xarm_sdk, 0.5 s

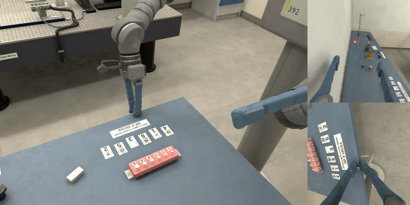R 589 -164 8, 6 35 -94, 0 -94 -35, 14. L 646 303 346, 90 -11 -41, -14 -99 -5, 124. Camera 865 369 558, -42 -64 -65, -86 50 6
right.set_servo_cartesian([588.9, -164.3, 8.5, -159.6, -3.0, -1.4])
right.set_gripper_position(96)
left.set_servo_cartesian([645.9, 303.5, 345.5, -173.5, -65.5, -14.0])
left.set_gripper_position(850)

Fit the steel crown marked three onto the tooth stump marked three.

right.set_servo_cartesian([589.1, -163.5, 6.8, -159.6, -3.0, -1.4])
right.set_gripper_position(59)
left.set_servo_cartesian([646.3, 303.6, 345.3, -173.5, -65.5, -13.9])
